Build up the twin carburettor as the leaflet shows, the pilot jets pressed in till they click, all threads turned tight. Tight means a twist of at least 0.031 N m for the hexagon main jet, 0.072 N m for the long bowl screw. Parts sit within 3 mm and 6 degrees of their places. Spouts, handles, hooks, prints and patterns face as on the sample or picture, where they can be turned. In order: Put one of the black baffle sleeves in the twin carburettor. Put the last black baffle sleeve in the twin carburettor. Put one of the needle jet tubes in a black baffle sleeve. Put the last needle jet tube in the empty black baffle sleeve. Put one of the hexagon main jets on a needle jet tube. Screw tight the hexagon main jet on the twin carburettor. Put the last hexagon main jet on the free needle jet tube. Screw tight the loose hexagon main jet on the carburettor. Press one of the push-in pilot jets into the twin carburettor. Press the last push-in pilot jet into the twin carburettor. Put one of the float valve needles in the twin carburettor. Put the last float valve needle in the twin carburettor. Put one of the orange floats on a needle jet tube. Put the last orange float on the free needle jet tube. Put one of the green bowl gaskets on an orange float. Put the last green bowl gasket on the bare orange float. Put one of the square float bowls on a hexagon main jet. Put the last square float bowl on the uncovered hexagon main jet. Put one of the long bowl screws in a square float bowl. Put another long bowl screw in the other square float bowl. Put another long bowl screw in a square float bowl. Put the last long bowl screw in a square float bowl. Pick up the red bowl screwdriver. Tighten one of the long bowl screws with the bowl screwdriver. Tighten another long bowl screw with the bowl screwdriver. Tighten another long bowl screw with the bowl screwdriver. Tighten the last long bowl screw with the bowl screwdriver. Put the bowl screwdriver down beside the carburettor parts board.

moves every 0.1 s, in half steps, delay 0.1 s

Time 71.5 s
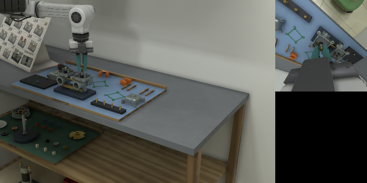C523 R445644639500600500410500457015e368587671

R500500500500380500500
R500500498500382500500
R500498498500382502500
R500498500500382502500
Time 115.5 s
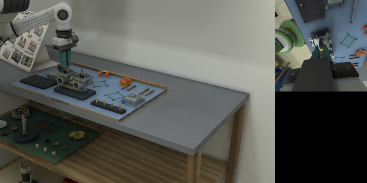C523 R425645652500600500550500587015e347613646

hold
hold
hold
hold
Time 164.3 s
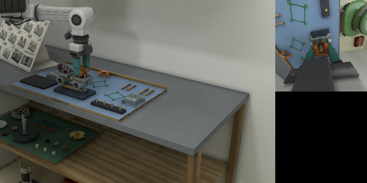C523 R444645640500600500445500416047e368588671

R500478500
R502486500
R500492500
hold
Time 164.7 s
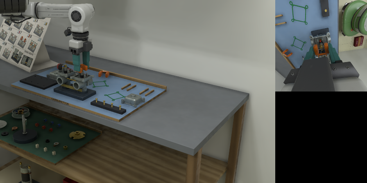C523 R445643640500600500445500416047e368586671

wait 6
R500502500
hold
R500504500
R500504498
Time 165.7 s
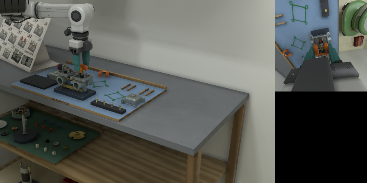C523 R445643640500600500445500416047e368587671

R500508498
R500510500
R500510500
R500510500
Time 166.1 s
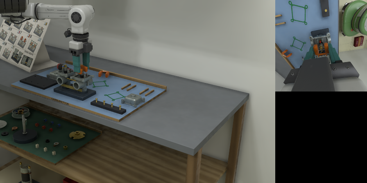C523 R445645640500600500445500416047e368588671

R500510500
R500510500
R500510498
R500510498
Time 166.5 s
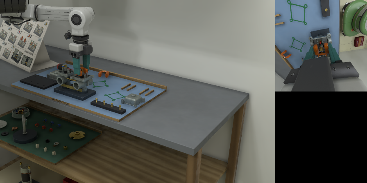C523 R445647640500600500445500416047e368589670

R500500500
hold
hold
hold
hold
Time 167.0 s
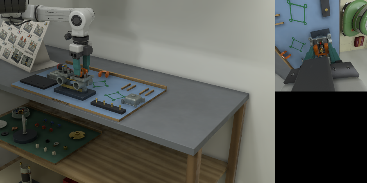C523 R445647640500600500445500416047e368589670

hold
R500484500
R500470500
R498462500
R498462500500494500500
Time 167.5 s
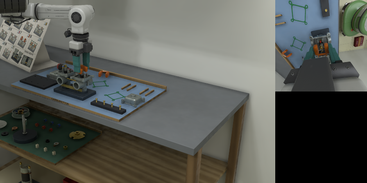C523 R445642640500600500445500416047e368586671

R495468503498472500500
R491480506498450498500
R486488509498432498500
R483492511500424498500
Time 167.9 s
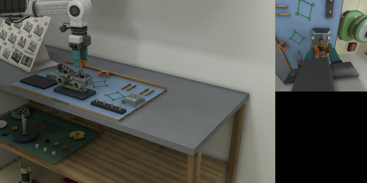C523 R443637641501600499475500403047e365588670

R483496511501420496500e471494492
R483498511501418496500e473484494
R483498513500418498500e476502489
R483498513500418498500e475514484
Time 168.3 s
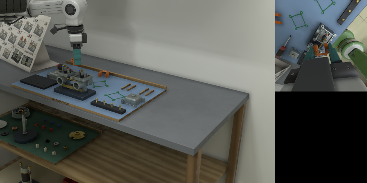C523 R439637644503600502540500408047e359588667

R483498513500418498500e475494493
R483500513502420498500e478492495
R483500513502420498500e481496494
R481500510502418498500e482488496
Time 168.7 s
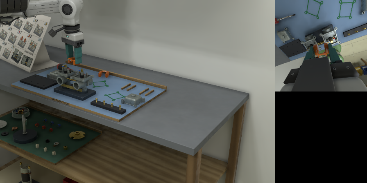C523 R436637646503600504580500440047e354588666

R481498512504418499500e484492497
R481500512504418499500e488482499
R481500512504418499500e490486500
R481500512502418500500e491474504
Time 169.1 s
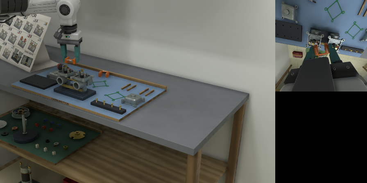C523 R431637649500600509600500496047e352584665

R481502510502418500500e494486501
R481504512504418501500e493482503
R481508510504420501500e494490501
R481510510503420503500e493508496
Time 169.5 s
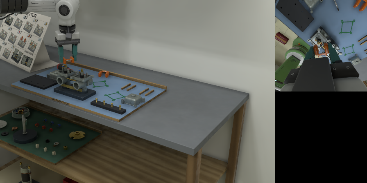C523 R427638652494599509581500559047e350581666

R482516508502428502500e492524488
R484522507502440502500e491530486
R491522504502464500500
R498516502
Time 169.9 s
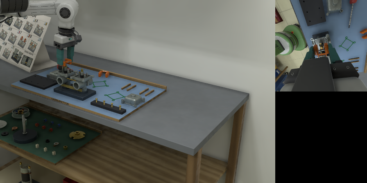C523 R424642653490599507555500583047e349586663

hold
R500502500500500500500
hold
hold
hold
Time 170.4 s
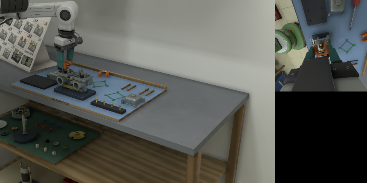C523 R424643653490599507555500584047e349587663

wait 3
R500500498
R500502498
R500504498
R500506500
R500508500
R500508500
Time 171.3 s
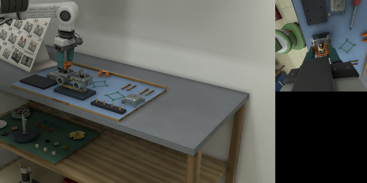C523 R424644653490599507555500584047e349588662

R500510500
R500510500
R500510500
R500510500
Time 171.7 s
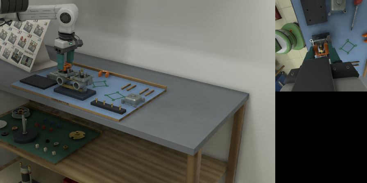C523 R425646653490599507555500584047e349589662

R500510500
R500510500
R500510500
R500508500
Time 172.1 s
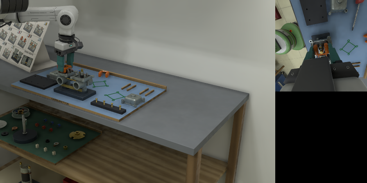C523 R424649653490599507555500584047e348590661

R500506498
hold
hold
R500500500
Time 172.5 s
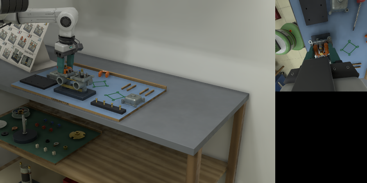C523 R425650653490599507555500584047e349591661

hold
hold
R500500500500500500507
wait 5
R500492500
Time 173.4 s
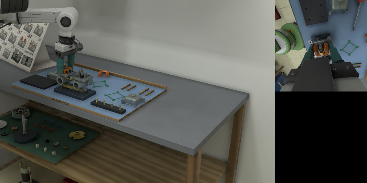C523 R424650653490599507555500584054e349591661

R500478500
R505462505500504500500e505472515
R513450515500512500500e512466521
R529456535498524498505e519462525
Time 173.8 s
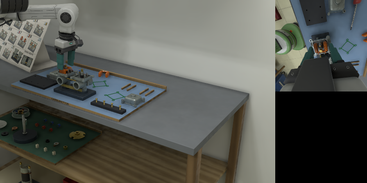C523 R426643654490599507558500581054e350586664

R549478558497540497500
R562504575495554497500
R567522580495560495500
R569530580495560495500
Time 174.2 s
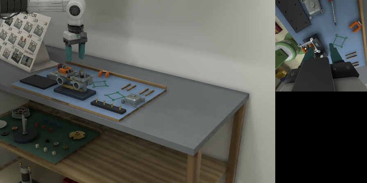C523 R439643671496600506586500552059e358582669

R568532582495560497500e557494522
R568534582497560497500e563494522
R568534582497560497500e567496520
R567540578494558499500
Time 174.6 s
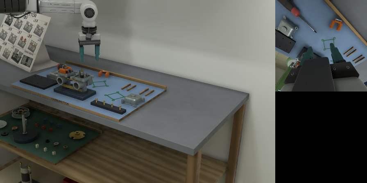C523 R454650688499600503599500511059e371581674

R562548575494556499500
R550556562496546499500
R532560542498530500500
R518552522500516500500
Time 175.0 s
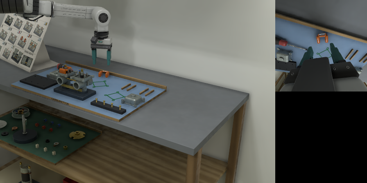C523 R463660699500600499599500483059e385585675

R507534508
R500516500
hold
hold
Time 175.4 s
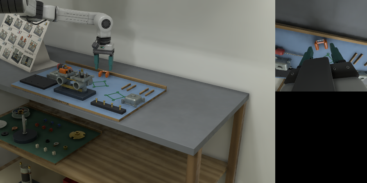C523 R463664700500600500598500481059e387588674

hold
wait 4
R500508500
R500516500500502500500e502502498
R500524498e505508497
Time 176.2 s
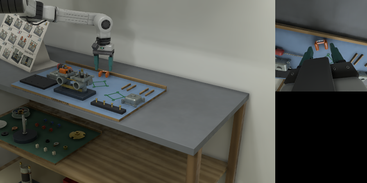C523 R463667700500600500598500480059e387589674

R498524500e503510497
R498520500e503510497
R500510500
R500504500
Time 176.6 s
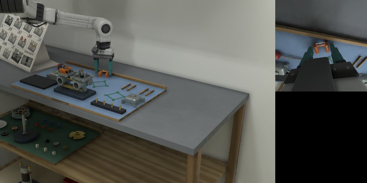C523 R463670700500600500598500480059e388590673

R500502500
hold
R500500500500500500486
hold
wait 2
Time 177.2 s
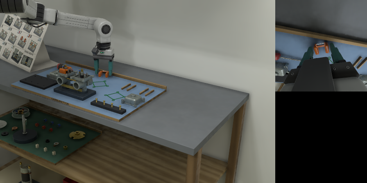C523 R463671700500600500598500480055e388591673

hold
hold
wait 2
R498488498
R497478493500506500500
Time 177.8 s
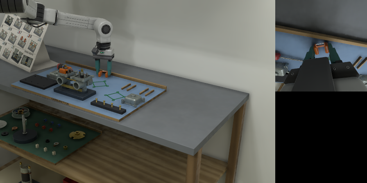C523 R463670699500600500598500480047e388590673

R492466478500520500500
R488460459500538500500
R482452439500556500500e460470506
R477450424500570500500e458466505
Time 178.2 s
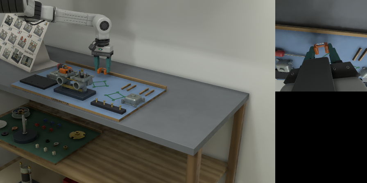C523 R461663693500600500592500461047e382586674

R474450419500578500500e458462505
R473452415498580500500e462460504
R473452415498578502500
R473452415500578502500
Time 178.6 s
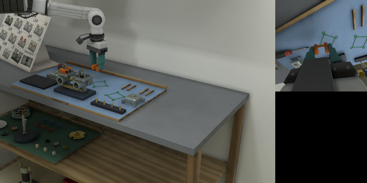C523 R455652674500600500552500414047e374578675

R473452415500580500500
R473452415498580500500e483462503
R475452415498578502500
R475456417500578502500e492490500
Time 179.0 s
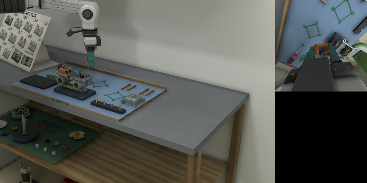C523 R450642656500600500496500400047e371570676

R474466421500576500500e495506497
R477484428498568500500e498502500
R485506448498548502500
R491526467500530502500
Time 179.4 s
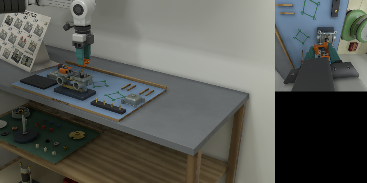C523 R445638642500600500453500412047e370571675

R495528485500514500500
R499518494
hold
hold
